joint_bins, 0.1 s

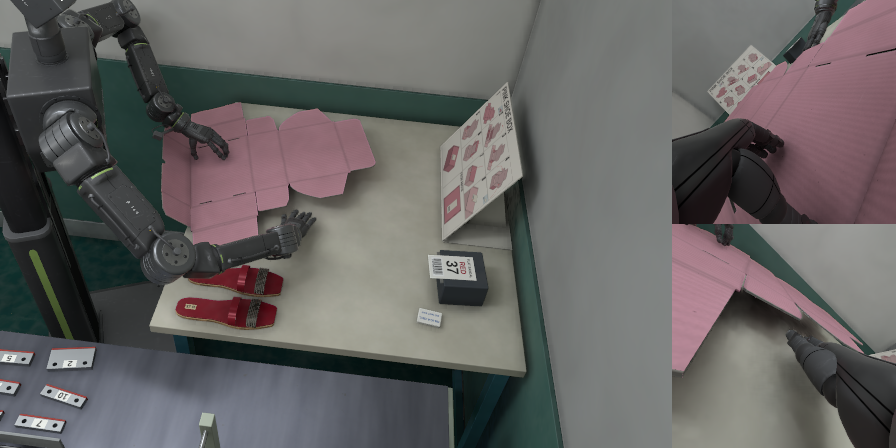R joints 35 45 -53 75 104 -40 -65, 542 -206 793, 12 21 -97, 49 83 24, 22, tips 46 87 62, 23 120 81, 4 124 92, -15 122 82, -34 103 71. L joints 59 66 -116 125 -29 -38 96, 379 173 814, 26 -13 -96, -81 51 -29, 81, tips 13 8 103, 17 -88 105, 3 -90 105, -11 -90 102, -24 -88 86. Torso joints 758. Base. Camera 248 -1333 2045, 24 66 -71, 95 -29 6

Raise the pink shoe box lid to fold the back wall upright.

134 119 122 121 125 131 131 75 128 128 128 128 128 128 128 128 128 128 128 128 128 128 128 128 128 128 128 128 128 128 255 128 128 128 128 128 128 128 128 128 128 128 128 128 128 128 128 128 128 128
